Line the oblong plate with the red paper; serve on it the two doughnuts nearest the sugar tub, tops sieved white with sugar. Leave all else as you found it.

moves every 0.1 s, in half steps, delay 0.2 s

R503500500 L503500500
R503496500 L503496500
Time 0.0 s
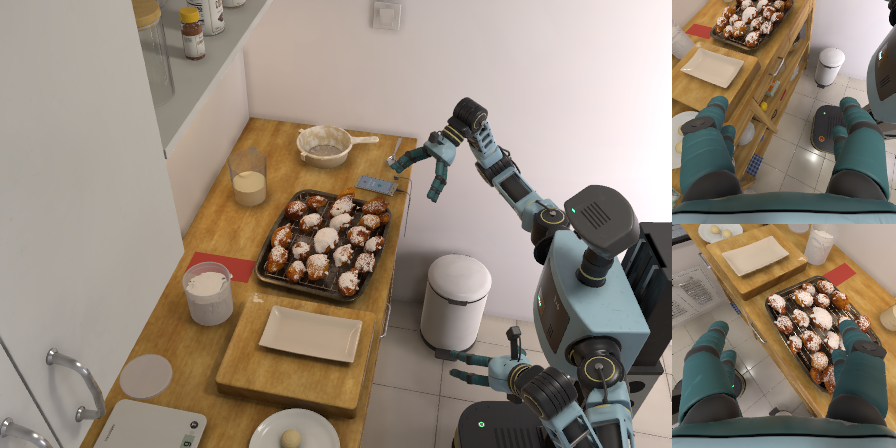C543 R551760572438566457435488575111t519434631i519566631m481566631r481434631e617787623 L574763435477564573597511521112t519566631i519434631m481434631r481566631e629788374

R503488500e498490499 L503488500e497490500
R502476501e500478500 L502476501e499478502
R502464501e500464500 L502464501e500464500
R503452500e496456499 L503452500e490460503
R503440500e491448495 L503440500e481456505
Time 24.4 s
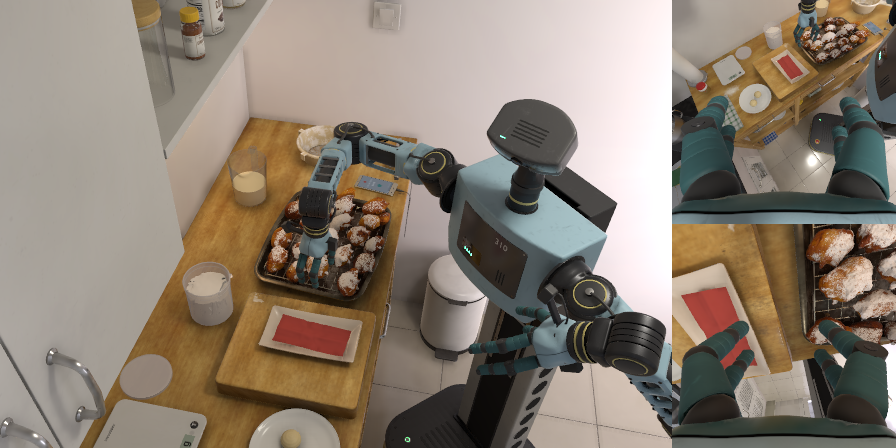C543 R488790524500600500545500589072t518456631i519544631m481544631r481456631e509745593 L565709409443564552574511567112t519566631i519434631m481434631r481566631e647733384

B493499456
B496499471
B499499486
B501498488
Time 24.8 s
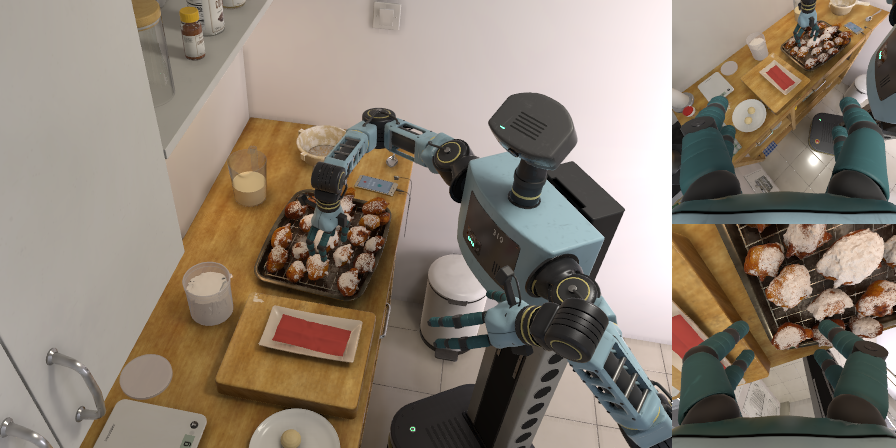C543 R495790544500600500558500581072t518456631i519544631m481544631r481456631e528745611 L553709419452564560583511555112t519566631i519434631m481434631r481566631e628733381

B503496477
B505493459
B506490445
B507488435
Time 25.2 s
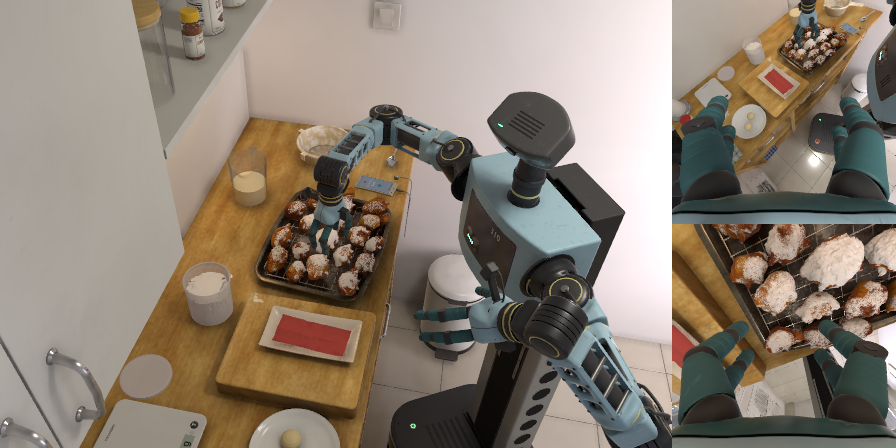C543 R496789551500600500563500578072t518456631i519544631m481544631r481456631e533745615 L547709422455564563586511550112t519566631i519434631m481434631r481566631e621734381

B508486428
B509486426
B508487429
B507489437
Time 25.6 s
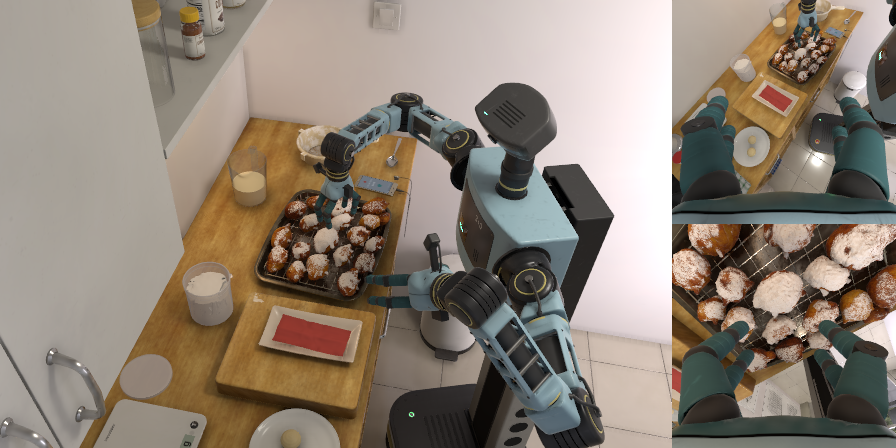C543 R501790576500600500576500565072t518456631i519544631m481544631r481456631e548745631 L527709440468564570594511533112t519566631i519434631m481434631r481566631e594733385

B506491449
B505494463
R502498497 B502496480
hold
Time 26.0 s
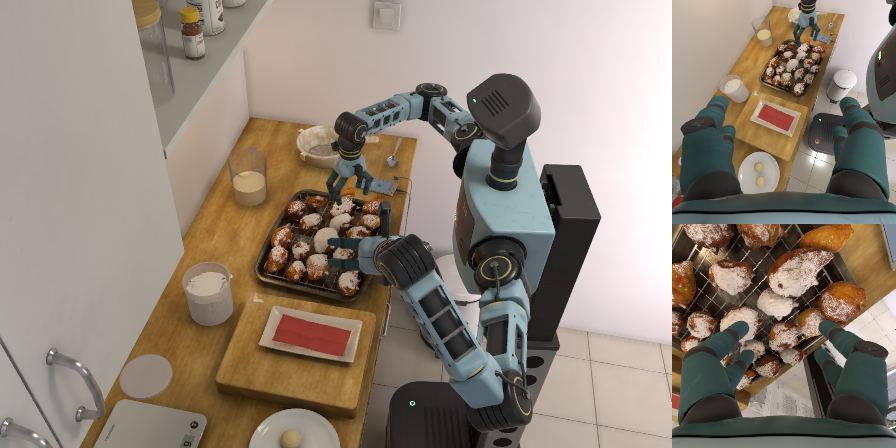C543 R509790597500600500586500551072t518456631i519544631m481544631r481456631e567745644 L512709459480564574598511517112t519566631i519434631m481434631r481566631e567733394

hold
hold
hold
hold
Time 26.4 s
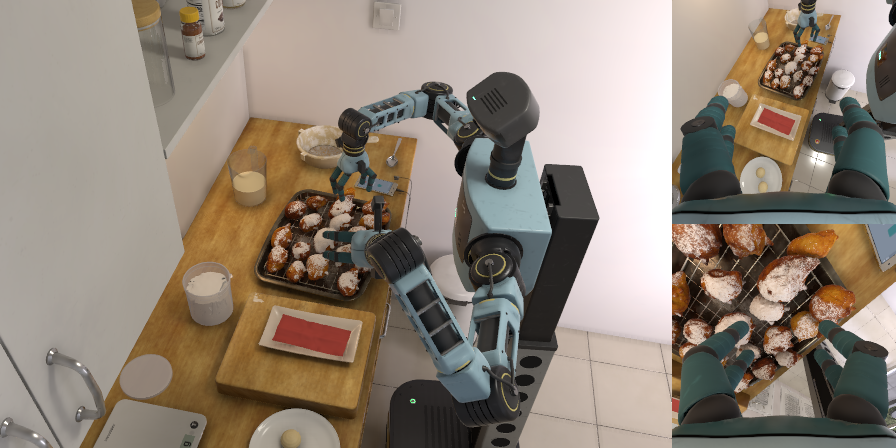C543 R511789599500600500587500549072t518456631i519544631m481544631r481456631e571745646 L511709461482564575598511514112t519566631i519434631m481434631r481566631e562733396

hold
hold
hold
Rt500499500i500502500m500502500r500498500
